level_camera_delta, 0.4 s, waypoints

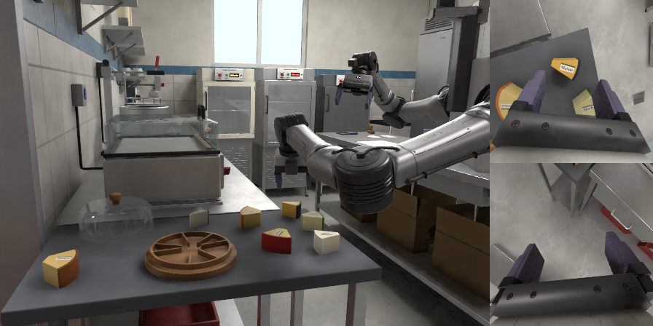R 381 43 1344, -34 82 -46, -89 -12 43, 94. L 143 263 1037, 13 94 33, 97 -5 -22, 72. Base. Camera 1249, 0 20 98, 100 -1 0

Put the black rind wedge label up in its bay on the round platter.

R500500500500500500500 L495520515501514506500 B500500500
